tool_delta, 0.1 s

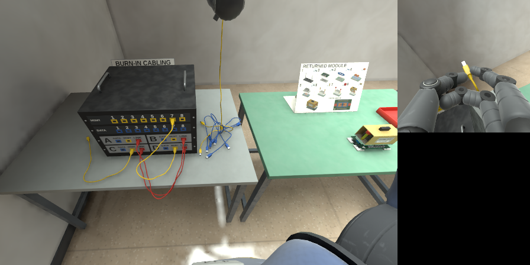R 79 130 789, 2 17 98, 86 50 -10, 0, tips 0 -3 170, 15 22 178, -15 -24 119. Base. Head -14 46. Camera 1573, 0 72 69, 100 0 0

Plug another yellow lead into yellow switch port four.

R506496500501501501500t500515490i500479492m500499499 B500500500 E500500
